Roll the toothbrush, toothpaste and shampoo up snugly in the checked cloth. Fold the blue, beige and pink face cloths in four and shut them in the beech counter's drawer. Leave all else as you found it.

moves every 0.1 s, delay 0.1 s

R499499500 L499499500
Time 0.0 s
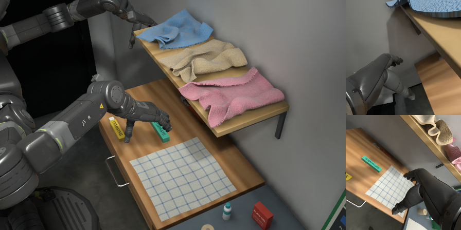C542 R475694450500600500585500553096t515488623i521606624m504606625r487607622l472604602e415641369 L469692570500600500415500447096t515512623i521394624m504394625r487393622l472396602e385679591

hold
Li501500500r500511501l500502501
R498498501 Li502500500m501500500r500542494l502524507
Li502500500m502500500r502564467l506554496
Lr503552448l507562468
Lr502523455l504538454
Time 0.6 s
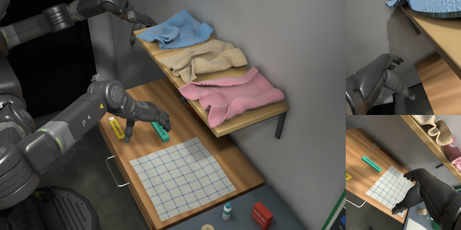C542 R475694450500600500585500553096t515488623i521606624m504606625r487607622l472604602e415641369 L469692570500600500415500447096t515512623i523395624m505394625r488436614l474422609e385679591

Li501500500r501503475l502512463
Ll500499483
Li500502501r500500496l501500495
L496499501t500494501i500509501m500506500l500500498
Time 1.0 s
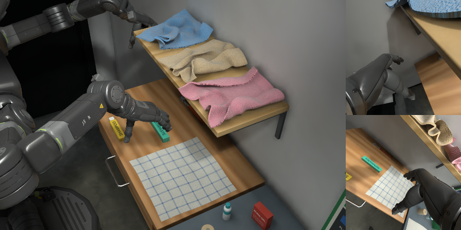C542 R475694450500600500585500553096t515488623i521606624m504606625r487607622l472604602e415641369 L469692570500600500415500447096t515512623i524395624m506394625r490460568l478461562e385679591

L493500501t500489501i500515501m500512500
L489502500t500489501m500512500l500500499
L484503500t500487500i500510499m500512500
L479505500t500487500i500511500m500512500
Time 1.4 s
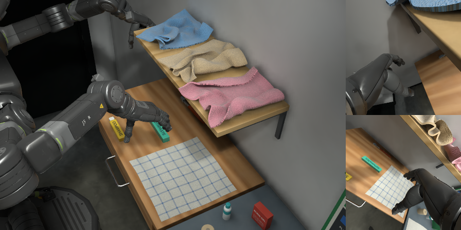C542 R475694450500600500585500553096t515488623i521606624m504606625r487607622l472604602e415641369 L466693570500600500415500447081t515502624i524409626m506404625r490460566l478461560e383679592

L474508500t500487500i500510500m500512500
L472510499t500494500i500506500m500506500
L472510498t500496500i500503500m500505500
L473510497t500498500m500502500
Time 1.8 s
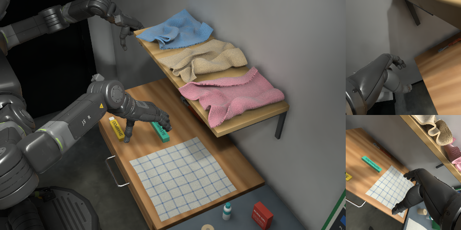C542 R474694450500600500585500553096t515488623i521606624m504606625r487607622l472604602e415641369 L456697570500600500415500447055t515489624i524420625m506417625r490460566l478461560e377684597

L474511497t500488499i500506500m500506499r500500498l501500498e482505511
R499499500 L474512496t500499500i500501500m500501500r500500501l501500500e480498513
L475513496t500491499i500504499m500506499r500500499l500500499e481499512
L475514495t500504500i500497500m501499500r500500501l500500501
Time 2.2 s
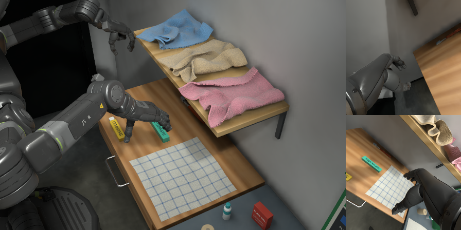C542 R475694450500600500585500553096t515488623i521606624m504606625r487607622l472604602e415641369 L446702568500600500415500447044t515482624i524424625m506422625r490460565l479461559e369686602

L476515495
L476516495m500497501
L476517495
L479516495
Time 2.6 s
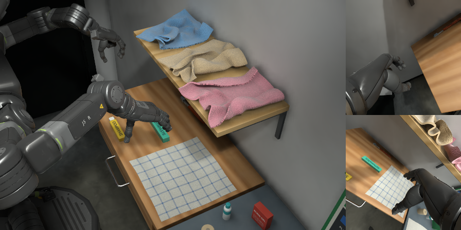C542 R475694450500600500585500553096t515488623i521606624m504606625r487607622l472604602e415641369 L436708566500600500415500447049t515485624i524421625m507421625r490460566l479461560e363689605

L483514495
L488510496
L491506497
L495503499
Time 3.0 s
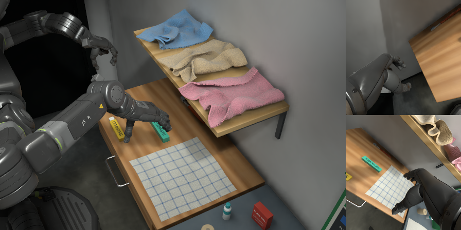C542 R474694450500600500585500553096t515488623i521606624m504606625r487607622l472604602e415641369 L428715564500600500415500447050t515485624i524421625m506421626r490460566l479461560e358693606

hold
L499500500
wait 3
L499499501
L499498501
hold
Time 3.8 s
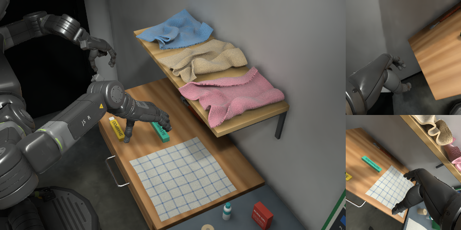C542 R475694450500600500585500553096t515488623i521606624m504606625r487607622l472604602e415641369 L427716563500600500415500447050t515485624i524421625m506421626r490460566l479461560e357694607

hold
hold
B499496499
B495487496
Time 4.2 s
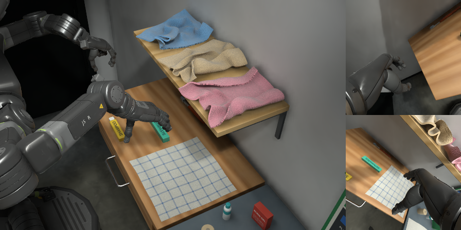C542 R475694450500600500585500553096t515488623i521606624m504606625r487607622l472604602e415641369 L427715563500600500415500447050t515485624i524421625m506421626r490460566l479461560e357694607

L499499499 B490474492
B485462489
B482452487
B479446485
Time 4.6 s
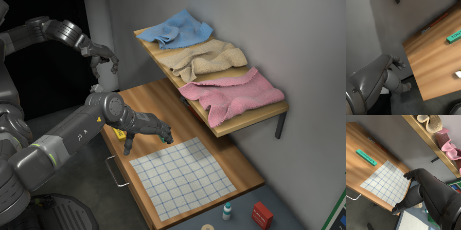C542 R476694434500600500586500551096t515488623i521606624m504606625r487607622l472604602e414641357 L432716548500600500414500449050t515485624i524421625m506421626r490460566l479461560e362694596

B478444483
B479446484
B481450485
B484457488
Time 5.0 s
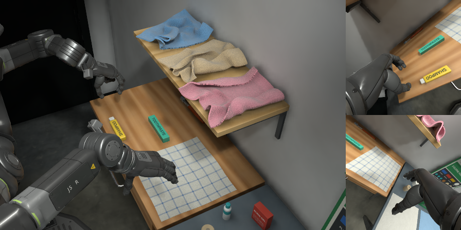C542 R479694401500600500589500546096t515488623i521606624m504606625r487607622l472604602e413641328 L440715517500600500411500454050t515485624i524421625m506421626r490460566l479461560e372694570

B487467490
B492479494
hold
hold
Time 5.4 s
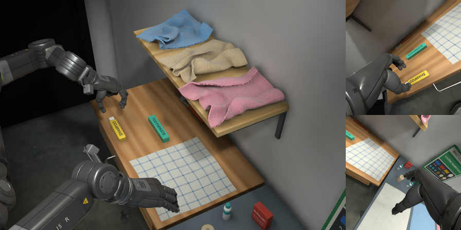C542 R479694384500600500590500544096t515488623i521606624m504606625r487607622l472604602e412641310 L443715501500600501410500456050t515485624i524421625m506421626r490460566l479461560e377694553

hold
hold
hold
hold
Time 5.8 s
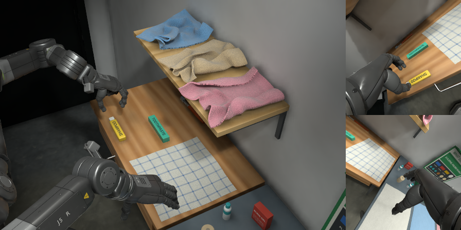C542 R479694386500600500590500544096t515488623i521606624m504606625r487607622l472604602e412641311 L443716503500600500410500456050t515485624i524421625m506421626r490460566l479461560e378694553

hold
hold
hold
L499502501t500497500i500501500m500501499
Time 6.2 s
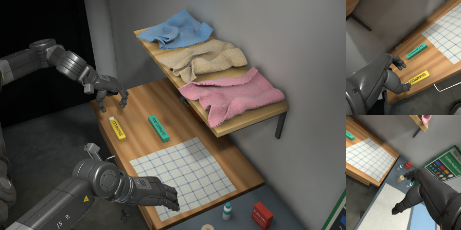C542 R479694385500600500590500544096t515488623i521606624m504606625r487607622l472604602e411641310 L443715503500600500410500456050t515485624i524421625m506421626r490460566l479461560e378694553

L499505500t500491500i500504500m500504499r500500499l500500499
L500510500t500497500i500501500m500501500r500500501l501500500
L500514500t500491499i500505499m500505499r500500499l500500499
L500520500t500503500i500501500m500501500r500500501l500500501
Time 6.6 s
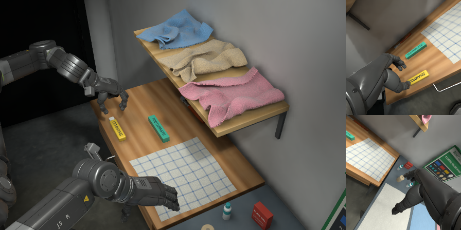C542 R479694385500600500590500544096t515488623i521606624m504606625r487607622l472604602e411641310 L444719502500600500410500456042t515480624i524423625m506423625r490460566l479461559e377695553

L500524499
L500525499
L500524499i500499500
L500525500
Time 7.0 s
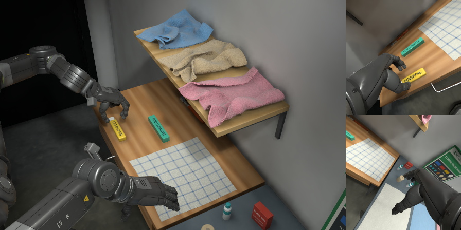C542 R479694385500600500590500544096t515488623i521606624m504606625r487607622l472604602e411641310 L444729502500600500410500456043t515482624i524424625m506424625r490460566l478461560e375700552

L500525499
L500521499
L500516499e497505499
L500511500
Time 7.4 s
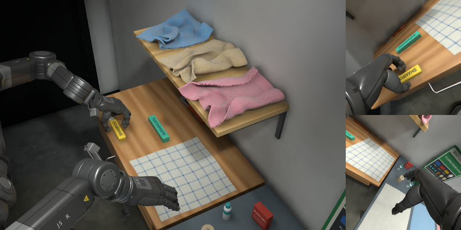C542 R479694385500600500590500544096t515488623i521606624m504606625r487607622l472604602e411641310 L444739501500600500410500456044t515482624i524424625m506424625r490460566l478461560e373706551

L499507501
L499503501
hold
hold
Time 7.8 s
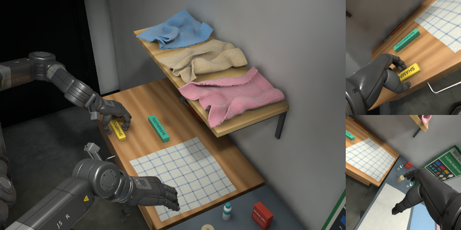C542 R479694385500600500590500544096t515488623i521606624m504606625r487607622l472604602e411641310 L444742501500600500410500456044t515482624i524424625m506424625r490460566l478461560e372707551

Lt500495500i500505500m500504500
hold
Li500505500m500504500
Lt500497500i500505500m500504500
Lt500497500i500505500m500504500
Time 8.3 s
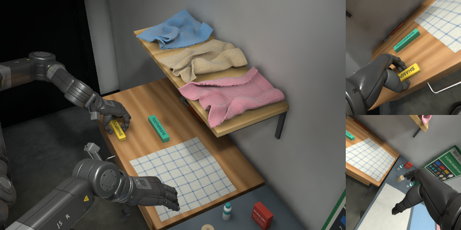C542 R479694385500600500590500544096t515488623i521606624m504606625r487607622l472604602e412641310 L444742501500600500410500456034t515478624i524429625m506428625r490460566l478461560e372707551

Lt500497500i500505500m500504500
Lt500497500i500505500m500504500
Lt500497500i500505500m500504500
Lt500501500i500501500m500504500
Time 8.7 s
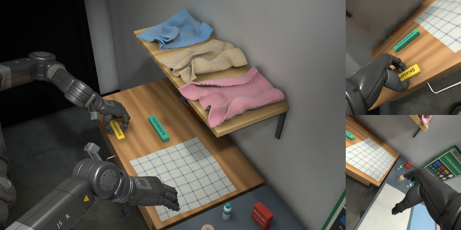C542 R479694385500600500590500544096t515488623i521606624m504606625r487607622l472604602e412641310 L444742501500600500410500456027t515475624i524434626m506433625r490460566l478461560e372707551

Li500499500m500501500
Lt500495499i499502499r500500499l501500499
Lt501489498i499505499m500501499r500500497l501500497
Lt501487497i499507498m500504498
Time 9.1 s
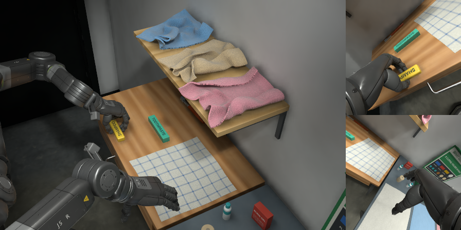C542 R479694385500600500590500544096t515488623i521606624m504606625r487607622l472604602e412641310 L444742501500600500410500456026t515475624i524435625m506434625r490460566l479461560e372707551

Lr500500497l501500497
Lm500505498r500500497l501500497
Lt501490498r500500497
Lr500500497l500500498
Lr500500497l500500498
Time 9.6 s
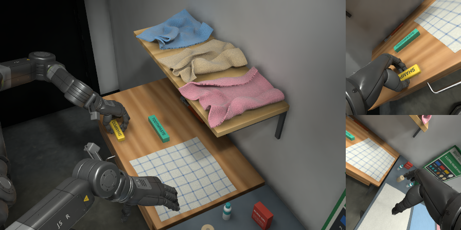C542 R479694385500600500590500544096t515488623i521606624m504606625r487607622l472604602e412641310 L444742501500600500410500456024t515474624i524436625m506435625r490460561l479461555e372707551

hold
L500498500m500504499r500499497l500499498
L502496500
L505494499
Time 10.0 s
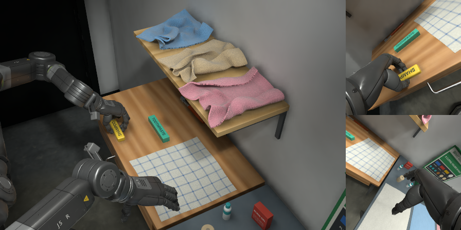C542 R479694385500600500590500544096t515488623i521606624m504606625r487607622l472604602e412641310 L444742501500600500410500456024t515474624i524436625m506435625r490460558l479461553e372707551

L508491499
L511491498r499499499l500499499
L516495497
L520498496
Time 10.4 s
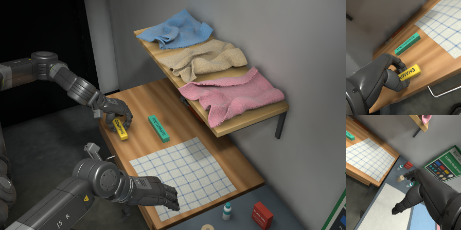C542 R479694385500600500590500544096t515488623i521606624m504606625r487607622l472604602e411641310 L448739501500600500410500456024t515474624i524436625m506435625r490459557l479460552e376706550

L522499495r500498499l500499499
L522499495
L523499495
L523499495
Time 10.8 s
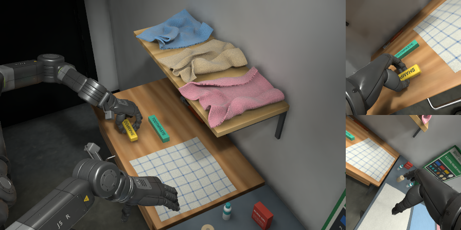C542 R479694385500600500590500544096t515488623i521606624m504606625r487607622l472604602e411641310 L457739498499600500410500456024t515474624i524436625m506435625r490457556l478458551e383706545

L521499495
L518501496e512497492
L514505498
L510507499
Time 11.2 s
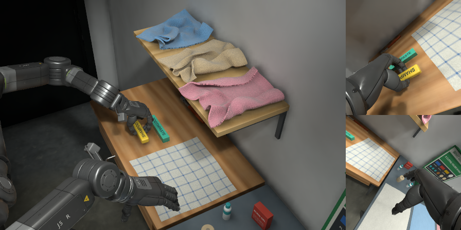C542 R479694385500600500590500544096t515488623i521606624m504606625r487607622l472604602e412641310 L467739496499600500410500456024t515474624i524436625m506435625r490457556l478458551e390705541

L505506500
L502503500
hold
L499499500
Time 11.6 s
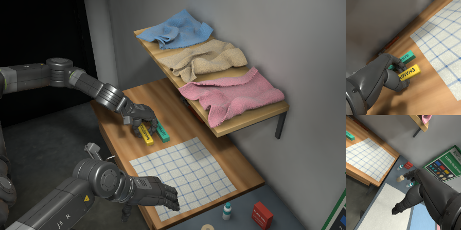C542 R479694385500600500590500544096t515488623i521606624m504606625r487607622l472604602e412641310 L470742496500600500410500456024t515474624i524436625m506435625r490457556l478458551e391706539

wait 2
Lt500495499i500503499m500502499
Lt500499500i500501500m500501500
Lt500501500i500499500m500499500
Lt500502500i500498500m500498500
Lt500502500i500497500m500497500
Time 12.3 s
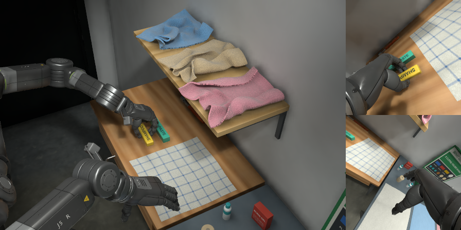C542 R479694385500600500590500544096t515488623i521606624m504606625r487607622l472604602e412641310 L470742496500600500410500456027t515476624i524435625m506434625r490457556l478458551e391706539

hold
hold
Lt500499500
Lt500499500i500498500m500499500r500501502l500501501
Lr500502504l500502504
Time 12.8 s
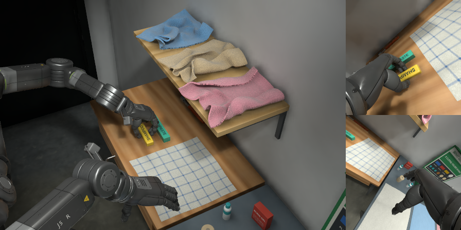C542 R479694385500600500590500544096t515488623i521606624m504606625r487607622l472604602e412641310 L470742496500600500410500456030t515477624i524432625m506431625r490457556l478458551e391706539

Lm500499500r500501503l501502506
Lm500499500
Lr500500502l501500503
L499497500t500505500i500494500m500494500
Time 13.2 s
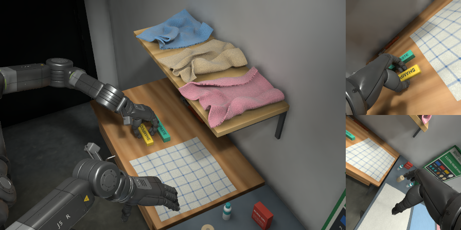C542 R479694385500600500590500544096t515488623i521606624m504606625r487607622l472604602e412641310 L470742496500600500410500456031t515476624i524430625m506430625r490458559l478460556e391706539

L499493500t500511500i500489500m500489500r500500502l500500502
L499488501t500516500i500484500m500484500r500500502
L499485501t500518500i500483500m500483500l500500502
L499485501t500519500i500482500m500482500r500500502
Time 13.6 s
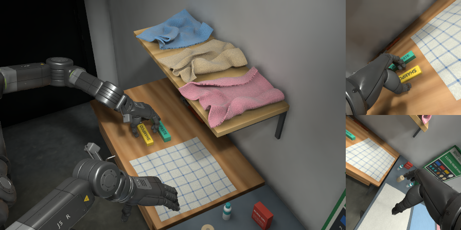C542 R479694385500600500590500544096t515488623i521606624m504606625r487607622l472604602e412641310 L470739496500600500410500456057t515489624i524417626m506417625r490459562l478460558e391705539

L499487500t500517500i500484500m500483500r500500502
L500491500t500512499r500500502l501501501
L501493501500500499500i500495499
L502495502r500501501
